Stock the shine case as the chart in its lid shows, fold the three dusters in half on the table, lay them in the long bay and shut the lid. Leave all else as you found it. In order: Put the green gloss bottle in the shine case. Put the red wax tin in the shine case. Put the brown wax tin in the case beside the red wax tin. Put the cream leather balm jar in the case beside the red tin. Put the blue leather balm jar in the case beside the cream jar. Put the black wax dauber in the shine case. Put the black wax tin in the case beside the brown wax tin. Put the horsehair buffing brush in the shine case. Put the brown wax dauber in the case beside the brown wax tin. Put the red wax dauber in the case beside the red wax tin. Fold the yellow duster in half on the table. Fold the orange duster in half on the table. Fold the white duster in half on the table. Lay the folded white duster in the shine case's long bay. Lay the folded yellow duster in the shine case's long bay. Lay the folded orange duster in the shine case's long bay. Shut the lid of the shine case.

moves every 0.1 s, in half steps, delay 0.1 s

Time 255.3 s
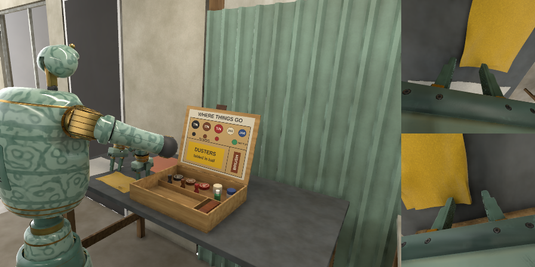C514 R428651573501600503559497581049e467581512 L381650608486597480444476421044e319575628

R514442515497500502500 L520446513509500493500
R523438520497500502507 L532444518512500493507
R537438532 L550444525512500493500
R550444542498498501507 L564448531511498491506
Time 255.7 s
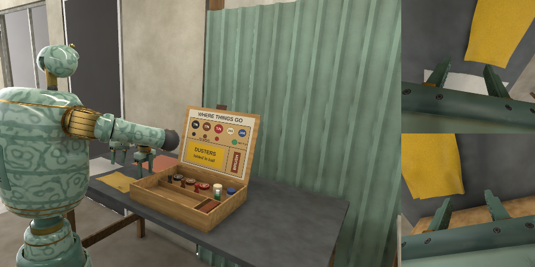C514 R432639577500600501559500581059e468573515 L387638612491599488443486419060e323568629

R554450544 L566452533511498491500
R551456539500498500504 L559458530511498491504
R543462533 L551462526509500493500
R535468529 L543468523508500494500
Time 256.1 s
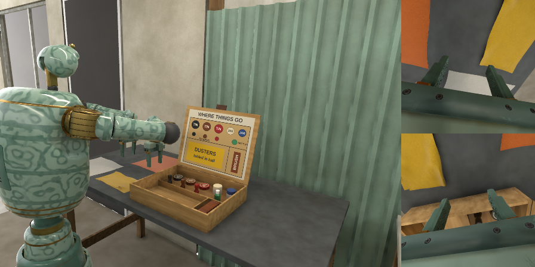C514 R443628586499600500558501582070e467568518 L401629618497600496443495418070e331563627

R528474524 L533476517506500495500
R521480517 L524482512506498495500
R512488509 L512488506
R504496502502498499503 L504494502502500499503
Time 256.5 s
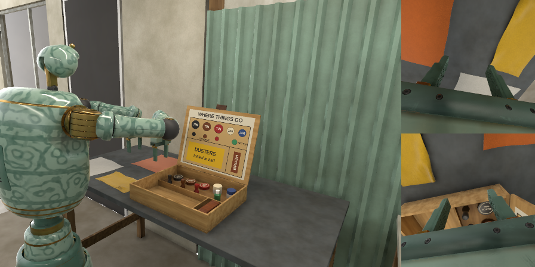C514 R448624591499600500558501582070e467566520 L407624622500600500443500418070e334561626

hold
R499500498
hold
hold
hold
